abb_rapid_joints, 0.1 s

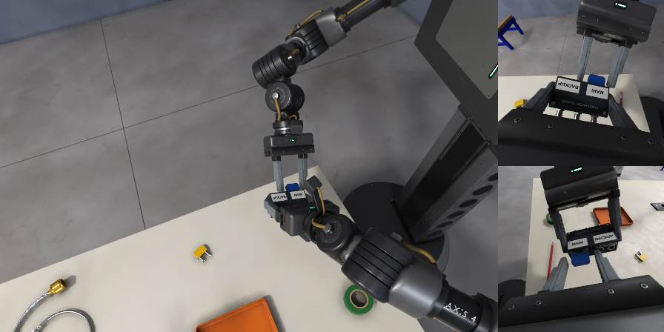R joints 54 9 -53 88 -64 -17 -144, 531 116 138, 9 79 -60, 95 10 28, 50. L joints 53 48 -55 105 -53 1 -139, 551 159 139, 26 -75 -61, -95 -10 -28, 90. Torso joints 798. Camera 657 482 787, -5 -56 -83, -98 17 -6
T_ROB_R: MoveAbsJ [53.6,8.7,-52.5,88.0,-63.6,-17.0,-144.4], vmax, fine, tool0;
T_ROB_R: g_MoveTo 49.6;
T_ROB_L: MoveAbsJ [53.1,47.6,-55.5,104.8,-53.2,0.8,-139.2], vmax, fine, tool0;
T_ROB_L: g_MoveTo 89.8;
Set_torso [797.5];

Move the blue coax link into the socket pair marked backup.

T_ROB_R: g_MoveTo 9.6;
T_ROB_L: MoveAbsJ [53.1,47.7,-55.4,104.9,-53.2,0.9,-139.2], vmax, fine, tool0;
T_ROB_L: g_MoveTo 79.9;
